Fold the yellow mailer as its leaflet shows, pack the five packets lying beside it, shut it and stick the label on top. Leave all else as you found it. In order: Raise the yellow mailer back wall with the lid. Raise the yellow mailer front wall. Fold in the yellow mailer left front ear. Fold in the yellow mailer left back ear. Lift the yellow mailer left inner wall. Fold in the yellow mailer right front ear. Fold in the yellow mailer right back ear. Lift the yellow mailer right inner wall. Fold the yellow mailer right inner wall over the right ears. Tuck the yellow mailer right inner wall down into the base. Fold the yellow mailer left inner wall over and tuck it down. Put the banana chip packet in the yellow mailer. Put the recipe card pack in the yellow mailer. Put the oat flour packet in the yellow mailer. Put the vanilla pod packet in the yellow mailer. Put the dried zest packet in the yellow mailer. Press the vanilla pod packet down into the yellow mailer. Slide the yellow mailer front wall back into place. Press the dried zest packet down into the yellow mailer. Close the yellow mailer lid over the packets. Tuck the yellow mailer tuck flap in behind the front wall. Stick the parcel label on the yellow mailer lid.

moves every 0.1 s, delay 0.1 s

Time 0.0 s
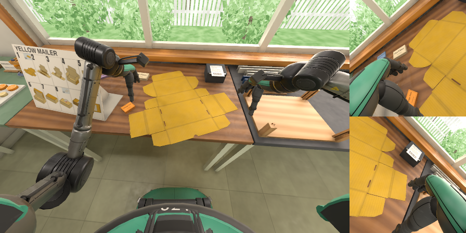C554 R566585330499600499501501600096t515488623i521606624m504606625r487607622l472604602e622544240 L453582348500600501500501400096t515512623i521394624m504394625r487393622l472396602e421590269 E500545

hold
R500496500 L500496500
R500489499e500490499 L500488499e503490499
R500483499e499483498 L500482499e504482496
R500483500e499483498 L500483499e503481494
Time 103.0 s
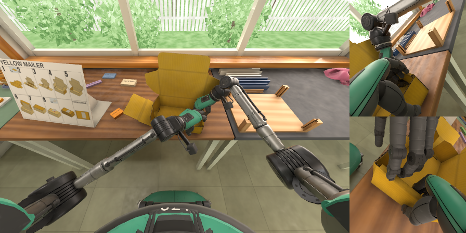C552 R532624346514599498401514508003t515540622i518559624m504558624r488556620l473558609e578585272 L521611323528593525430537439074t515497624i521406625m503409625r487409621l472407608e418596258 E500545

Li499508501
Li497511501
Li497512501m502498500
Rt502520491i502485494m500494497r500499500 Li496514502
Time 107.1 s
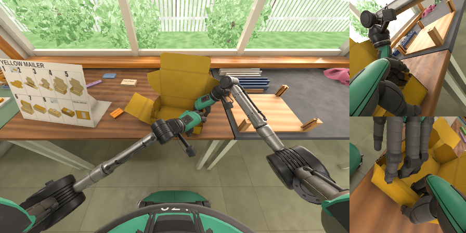C552 R532623346514599498401514509005t516538623i521559625m504558624r488556622l472557609e578585272 L521613323529592526431540439073t515497624i523405625m503412625r487409621l472407608e417597256 E500545

R498495495501509501500t500499500i500502500m500502500r500502500l500502500 L500500500499500501500
R498495495501508501500t501499499i500503500m500503500r500503500l500503500 L499494500500500500500
R498497497500505501500t501502499i500503500m500503500r500503500l500504500 L497482499i492534496m518472496
Rt500498499i500508501m500508501r500510500l499510500 L489475498
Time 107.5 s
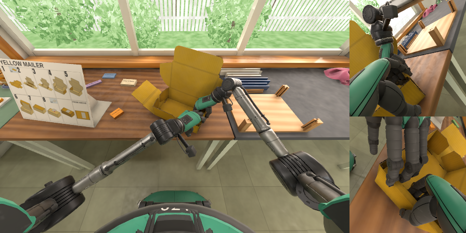C552 R532622344512599497403512521015t515529625i521561625m504559624r488557622l473559609e580587267 L520612323529592527432540438070t515497624i521411626m503412626r487409621l472407608e417597255 E500545

Rt498494499i500509501m500510501r500513500l500511500 L472479499i493529496m519472495
R499500501t497493499l500509500 L458486500i494527495
Rt497495499i500506500l500506500 L451489501i494520496m520479494
Rt497497499m500502500l500503500 L458494502i499485502m496511501
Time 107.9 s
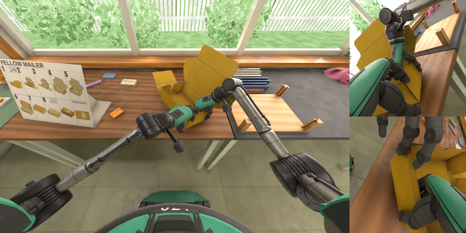C552 R531621344511599497403512523031t517523624i521570626m503569625r488570622l472570609e580588267 L509604323529592527432540438070t515497624i515436623m516387623r487409621l472407608e407593255 E500545

Rt497498500 L478497501i501474504m487521504
Rt498499500i500501500 L494499501i503475502m487521503
Rt501509499i500496499m501498499r500495500l500495500 Li504486500m493513501
Rt503522496i500490498m501494499 Li502494500m498506500
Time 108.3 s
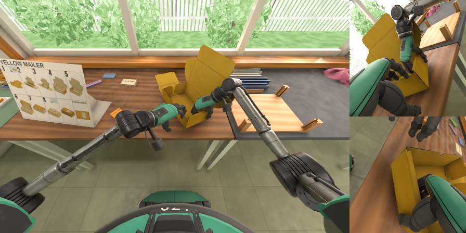C552 R531622344512599497403512523038t514519624i521573625m503571625r488571622l472573609e580588267 L498603323530592527431540440073t515497624i516416626m509403625r487409621l472407608e397587253 E500545

Rt504533490i500483496m501491498 Li502497500m498503500
Ri500484496m500493498
R499499500t499512497i500489498m500495499r500498500l500498500 L499500499i502499500m498501500
Rt497499501i500493499m500499500r500496500l500496500
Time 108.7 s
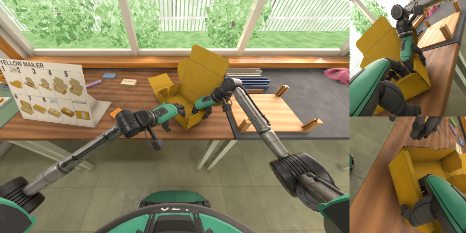C552 R531622344512599497403512523010t518540620i521566624m505563623r488566622l472568609e580588267 L498603324529592526431540439073t515497624i520410625m505409625r487409621l472407608e397587253 E500545

Rt497495503i500495500m500500502r500495500l500495500
Rt499494503r500495500l500495500
Rt500495502i500499500r500496500l500496500
Rr500497500l500497500
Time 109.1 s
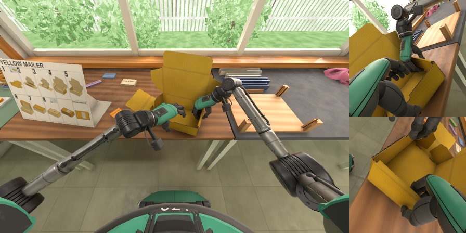C552 R531621344512599497403512523012t515535623i521562625m504562624r488561622l472563609e579587268 L498603323529592526431540439073t515497624i521409625m504409625r487409621l472407608e397587253 E500545

Rm500499500r500498500l500498500
Ri500499500
Rt500499500
Rt500503500i500497500 Lt500497500i500503500m500503500r500503500l500502501
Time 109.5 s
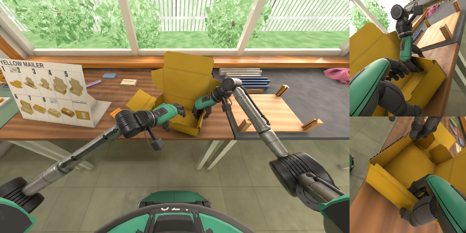C552 R531621344512599497403512523015t515532624i521563625m504561625r488558622l473560609e579587268 L497603323529592526431540439073t515497624i521409625m504409625r487409621l472407608e397587253 E500545

R500501499t501517495i499491498m500496499 L499497499t500492500i500508500m500509500r500509500l500508501
Rt503532486i499483494m500492497 L499494499t500488500i500512500m500512500r500512500l500512501
R500501500t505538479i499479490m500490495 L500492499t500489500i500512500m500512500r500512500l500512500
R500502500t505531482i499479490m500491495 L500492499t500496500i500502500m500501500r500505500l500504500
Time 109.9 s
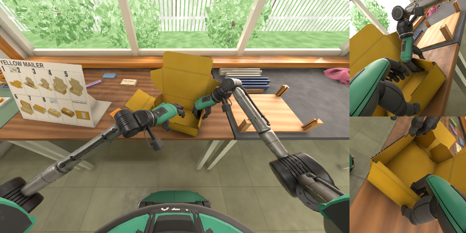C552 R531622344512599497403512523005t515539622i521560625m504559624r488558622l473560609e579588267 L497602323529592526431540439058t515490624i521417625m504417625r487417621l473416609e396587253 E500545

R500502500t505532482i498476489m500489495r500497500l500497500 L500492499t501482497i500509499m500504499r500504500l500503500
R500502499 L499493498t500498500i500503500m500502500
R500502500 L499493498t500496500i500504500m500503500
R500503500500499499500r500494497 L501493499500501501500t500505501i500499500
